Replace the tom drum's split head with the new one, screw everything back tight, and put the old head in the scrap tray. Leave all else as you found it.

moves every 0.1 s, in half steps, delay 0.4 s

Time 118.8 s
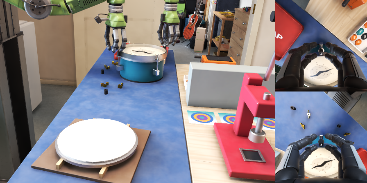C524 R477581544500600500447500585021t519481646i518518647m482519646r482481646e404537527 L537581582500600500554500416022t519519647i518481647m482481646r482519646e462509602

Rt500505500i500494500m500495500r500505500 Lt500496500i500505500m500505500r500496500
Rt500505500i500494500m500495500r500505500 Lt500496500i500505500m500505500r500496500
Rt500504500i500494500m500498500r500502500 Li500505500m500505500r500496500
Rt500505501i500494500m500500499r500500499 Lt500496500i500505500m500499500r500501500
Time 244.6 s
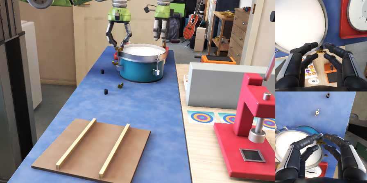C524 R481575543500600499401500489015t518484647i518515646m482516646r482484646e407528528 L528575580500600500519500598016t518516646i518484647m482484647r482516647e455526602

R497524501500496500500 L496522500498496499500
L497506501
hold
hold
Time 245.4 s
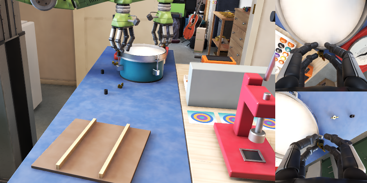C524 R484580544500600500435500424015t518484647i518515646m482516646r482484646e409529529 L529580577500600500446500584016t518516646i518484647m482484647r482516647e456527601

R481498493501618498500 L493496519500618500500
R479498496500620500500m500499500 L497496520501620498500
R478500501500620500500m500498500 L502498520501620498500
R481500505502620501500r500501500 L507498519500620500500r500498499
R483500508502618501500 L511498513502620501500
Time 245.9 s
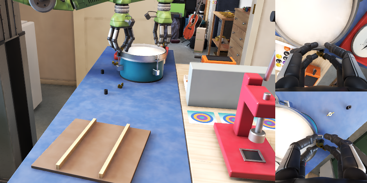C524 R483580543500600500412500452015t518484647i518515646m482517647r482484646e408532528 L528580579500600500479500598016t518516646i518484647m482484647r482516647e455528602

R486500512499618502500r500502500 L513498510500620500500
R486498515499618502500e502512504 L515498507500618500500
R490500517502620501500e502506504 L517498503500618500500
R494500517502620501500e504500505 L514498499500620500500r500498499e513480498
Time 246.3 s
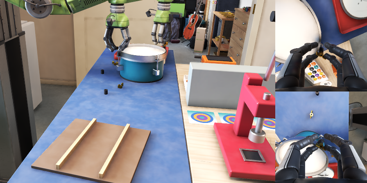C524 R479580543501600500408501538015t518484647i518515646m482516647r482483647e405537528 L529580583500600500563500577016t518516646i518484647m482484647r482517647e455527604

R499500518500620500500m500498499e507500504 L515498495498620499500e515478495
R501500517500620500500r500502499e510502506 L512498491498620499500e516472493
R505498515500618500500e513502506 L510498487500618500500r500498500e514468492
R509498512501618498500r500502499 L507498485501618498500e512470491
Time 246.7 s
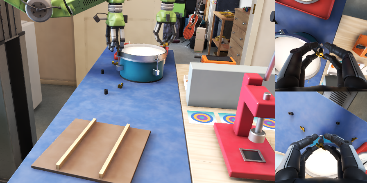C524 R476580546500600500472500596015t518484647i518515646m482516647r482483647e404540528 L533580584499600500600501500016t518516646i518484647m482484647r482516647e458521604

R508498510501604498500e514496504 L502496485498604499500m500502499e506484494
R499492502503522499500r500502500 L497492498498522499500
R488488493500432500500 L491486511501432498500
R487482487500388500500m500498499 L486482515501388498500
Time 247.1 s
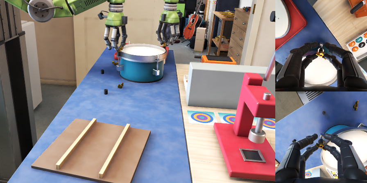C524 R477580550500600499557500582015t518484647i518515646m482516647r482484647e406540530 L536580583499600500562501422016t518516646i518484647m482484647r482516646e462515603

R488480486500380500500m500500501r500499500 L483480513500380500500m500500501r500501500
R492482483500380500500m500501500 L481482512500380500500r500501500
R497486482500382500500 L480484509500382500500m500499500
R503490483498382499500m500501500 L481490505500380500500
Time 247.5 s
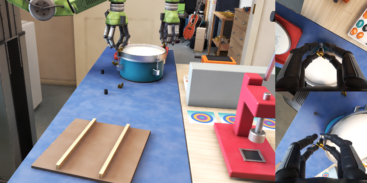C524 R478579550500600500571500571015t518484647i518515646m482515646r482485646e406538530 L537579582500600500547500412016t518516646i518484647m482485646r482515647e462515602

R505492484498380499500e505484499 L482494499500380500500
R507496485500380500500e510498499 L480496495500382500500e493512496
R510498487500382500500e514500499 L480498490499382502500e494508494
R514498492498382499500e516496500 L484498488500382500500e497506493
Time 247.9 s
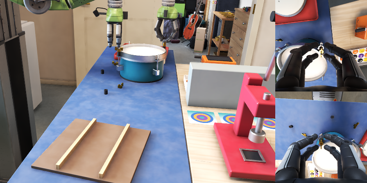C524 R476575546500600500489500599015t518484647i518515646m482515646r482485646e403532528 L533575584500600500598500482016t518516646i518484647m482485647r482515647e459521604

R515500495498380499500e518492501 L485500486500380500500
R517498499500380500500e520494503 L490498485500380500500e500504496
R515498502500380500500e517492503 L496498484499382502500e503494495
R515500507499380497500 L501500482500382500500
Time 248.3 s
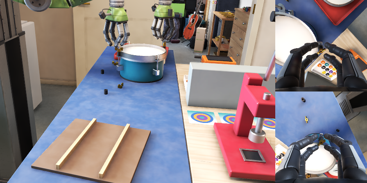C524 R478575543500600501416500554015t518484647i518515646m482516647r482484646e405530528 L530574583501600500576500565016t518516646i518484647m482484646r482516647e456524604

R513506510499390497500 L500508484500388500500
R505520508500430500500 L499520490500430500500
R499532502500482500500 L498530499500482500500
R491524495501546498500 L495522509498546499500
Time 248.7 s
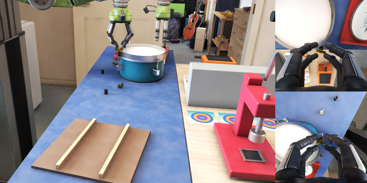C524 R482575543499600500405500468015t518484647i518515646m482516647r482484646e408528528 L528575580500600500497500600016t518516646i518484647m482484646r482516647e455526602

R485508493501596498500e489520495 L492506516498594499500
R480500495500616500500e488516497 L493500519500616500500e495502511
R479500496500620500500 L497498520500620500500e501500510
R478500501500620500500m500499500 L503498518500618500500e506496509
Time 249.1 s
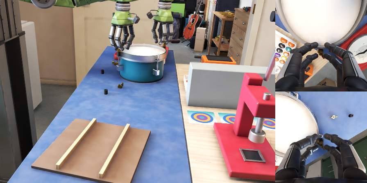C524 R484579544500600500434500425015t518484647i518515646m482516647r482484646e409528529 L529579577499600501448499585016t518516646i518484647m482484646r482516647e456526601

R481500505500618500500 L508498517500620500500m500500501
R483500508500618500500 L511498513500620500500
R486500512502620501500 L513498510500620500500
R488500516502620501500r500501500 L515498507500618500500m500501500r500498500
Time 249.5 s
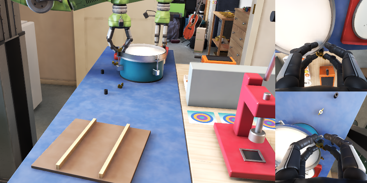C524 R481580542501600500400501494015t518484647i518515646m482516647r482484647e406532528 L528580581500600500524500597016t518516646i518484647m482484646r482517647e455528603

R490500517501618503500 L515498502500618500500
R494498517501618503500e510510506 L514500499500620500500
R499500518500620500500e510504506 L515500495500620500500
R501500517500620500500r500502500e510500506 L512498491498620499500m500501499r500498499
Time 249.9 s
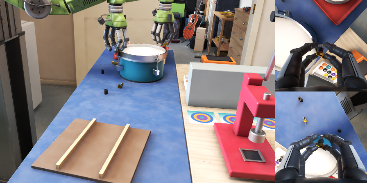C524 R477580544501600500433501574015t518484647i518515646m482516647r482484647e404538528 L531580584500600500591500542016t518516646i518484647m482484647r482517647e457525604

R505498515500620500500e515502507 L510498487498620499500
R510500515500620500500e516500508 L507498485499620497500e510484495
R510498511501602498500m500498499r500502499e515498507 L502498485501602498500
R499492502501520498500 L497492498500520500500
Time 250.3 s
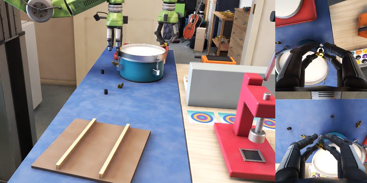C524 R476580548500600500516500599015t518484647i518515646m482516647r482483647e405540529 L535580584499600500590501456016t518516646i518484647m482484647r482516647e460518603

R488488493501432498500 L491486511500432500500
R485482486500390500500 L485482517501390498500
R486482484500382500500m500501500r500499500 L483480516501382498500r500501500
R493482484500380500500 L482482510500380500500
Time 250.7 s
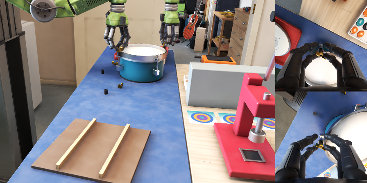C524 R479580551500600499584500554015t518484647i518515646m482516647r482484647e407540530 L537580581500600500527501404016t518516646i518484647m482484647r482516647e463514602

R499486483499380502500 L481484507500380500500
R501490482497380501500 L481490505500380500500
R503494483498380499500e502484497 L479494499500380500500
R508496486500382500500e508490498 L480496495500382500500
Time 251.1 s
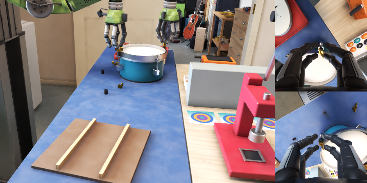C524 R476577548501600500533499594015t518484647i518515646m482515646r482485646e404536529 L535577583500600501581500441016t518516646i518484647m482484646r482515646e460518603

R510496487500382500500e514496499 L482498491500382500500e497508498
R514496492500380500500e516496500 L484498488500380500500e496504495
R515500495498380499500 L486498484499380502500e500508493
R515500498498380499500 L492500483499382502500
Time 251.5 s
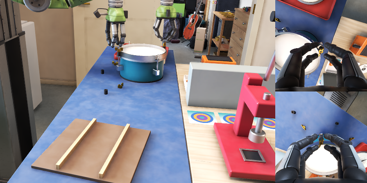C524 R477575545500600500447500585015t518484647i518515646m482516646r482484646e403530528 L532575584500600500597499526016t518516646i518484647m482484646r482516646e457523604

R515498502500382500500 L496498484500382500500
R515500507501382498500 L499500483500382500500
R513506510501390498500 L500506484500388500500
R505520508501430498500 L499520490500430500500
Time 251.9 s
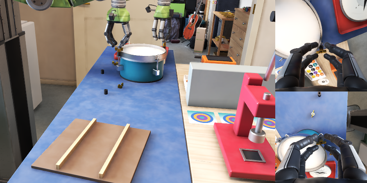C524 R480575543500600500401500512015t518484647i518515646m482516646r482484646e406529528 L528575581500600500540500592016t518516646i518484647m482484646r482516646e455526603

R501532503e506542501 L497532498e501500498
R497524501 L497522501
hold
R497500501498500499500
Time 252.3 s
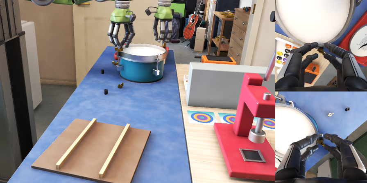C524 R484576544500600500427500432015t518484647i518515646m482516646r482484646e409525528 L529576578500600500456499590016t518516646i518484647m482484646r482516646e456527601

L496500502
R497498501500500500500
R497498501500508500500 L496498502500506500500
R491498495500550500500 L495498509500548500500
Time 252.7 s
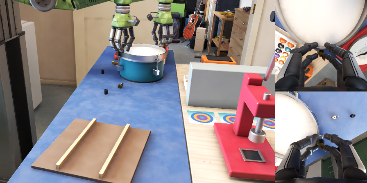C524 R484580544500600501435500424015t518484647i518515646m482516646r482484646e409530528 L529580577500600500447499585016t518516646i518484647m482484646r482516646e456527601

R484498492502594501500 L494498517498592499500
R481498493500614500500 L495498520498614499500
R479498496500618500500m500499500 L497498520501618498500
R480498502500620500500 L502498520501620498500
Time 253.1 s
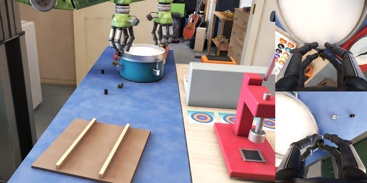C524 R484580544500600500433500425015t518484647i518515646m482516646r482484646e409530529 L529580577500600500448500586016t518516646i518484647m482484646r482516646e456527601

R481500505499620502500r500501500 L507498519500620500500r500499500
R483500508501620503500 L510498515502620501500
R484500511502618501500 L512498512500618500500m500501500
R486498515500618500500e498510503 L514498508500620500500
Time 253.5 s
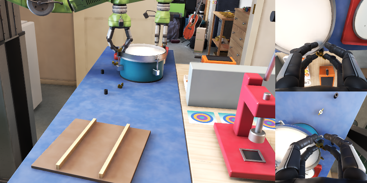C524 R481580542500600500400500494015t518484647i518515646m482516646r482483647e406535528 L528581581500600500523500597016t518516646i518484647m482484646r482516646e454528603

R490498517499620502500m500498500r500502500e500498504 L514498504501620498500r500499500
R494500517500620500500e504496505 L514498499501620498500e515488498
R499500518500620500500e509502505 L514498497500618500500m500501500
R501500517502618501500e511500505 L512498491500618500500
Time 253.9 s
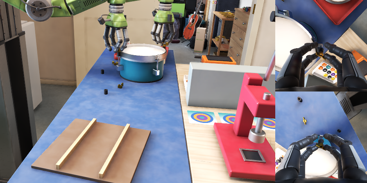C524 R477580544500600501433500574015t518484647i518515646m482517647r482484647e405540528 L531581584500600500590500543016t518516646i518484647m482484646r482516647e456524604

R506498518502620501500e513498506 L512498488498620499500r500498500
R508498514500620500500r500502499e516498508 L507498485498620499500e511478493
R508498510500602500500m500498499e516502505 L504496486499604497500
R499492502500520500500 L497492498501520498500
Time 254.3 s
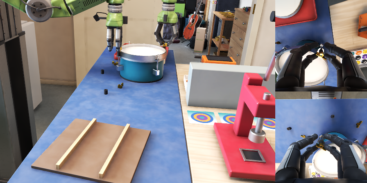C524 R476580548500600500516500599015t518484647i518515646m482516647r482484647e405540529 L535581584500600500590501457016t518516646i518484647m482484647r482517647e460520604

R490486494501432498500 L491486511500430500500r500497499
R485482486501390498500m500498499 L486480515498388499500
R486482484500380500500m500501500r500499500 L482480515500380500500r500500499
R492482483500380500500 L481482512500380500500r500501500
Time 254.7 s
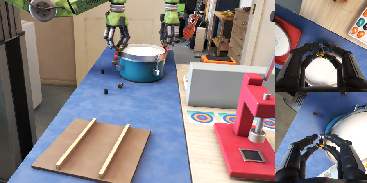C524 R478580551500600500584500554015t518484647i518515646m482516647r482484647e407540530 L537581581500600500527500404016t518516646i518484647m482484647r482517647e462515602

R497486482500382500500 L481486507500382500500
R501490482498382499500 L480490502499382502500
R505494484498380499500e505486499 L479492499499382502500e497508501
R508496486500380500500e513496498 L482496496502380501500
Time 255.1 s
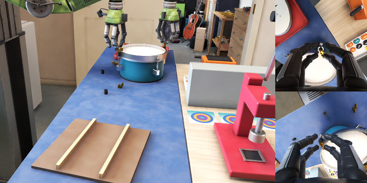C524 R476577548500600500533500594015t518484647i518515646m482515646r482485646e404535529 L535577583500600500581500442016t518516646i518484647m482485647r482514646e460519603

R512498488500380500500e514498499 L482498491500382500500e499506495
R512498491500380500500e516494500 L484500488499382502500
R515498495499380497500e516494500 L488496486500380500500e502500497
R517498499499382497500 L489500484500380500500
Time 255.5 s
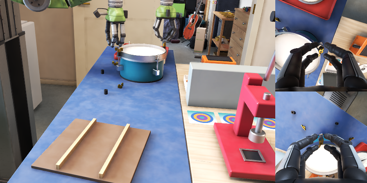C524 R477575545500600500447500585015t518484647i518515646m482516646r482484646e403530528 L531575584500600500596500527016t518516646i518484647m482485647r482515646e457523604

R515498502500382500500 L494498482500382500500
R513502506500382500500 L499502483499382502500
R513506510501388498500e514494504 L502506485500388500500e508494495
R506520509501430498500 L501520491500430500500
